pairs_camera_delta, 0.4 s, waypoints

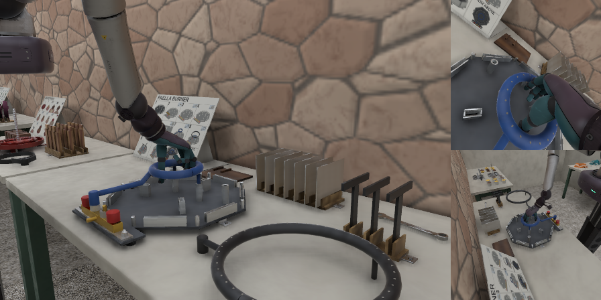R -142 65 1010, 5 97 25, 74 -21 64, 66, tips 6 -2 125, 21 92 127, 4 68 125, -12 81 125, -19 34 62. Base. Camera 1189, -2 -98 -22

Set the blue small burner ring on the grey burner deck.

position x=+0 y=+0 z=+0 grip=+1 thumb thumb_x=+13 thumb_y=-3 thumb_z=-1 index index_x=+0 index_y=-5 index_z=+0 ring ring_x=-1 ring_y=+0 ring_z=-2 little little_x=+0 little_y=+0 little_z=+0
